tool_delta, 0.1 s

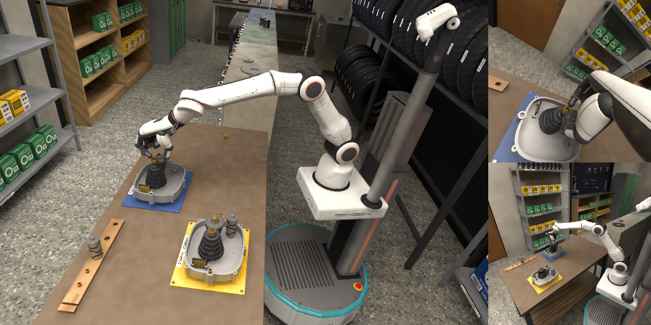R -276 684 961, -5 100 2, -96 -5 28, 6, tips 24 46 155, 25 83 157, 9 64 90, -15 61 80, -32 60 73. Base. Camera 839, 6 57 82, 100 -10 0

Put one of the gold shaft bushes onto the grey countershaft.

R500499508500500500494t501512494i502487493m500500500r500500500l501500500
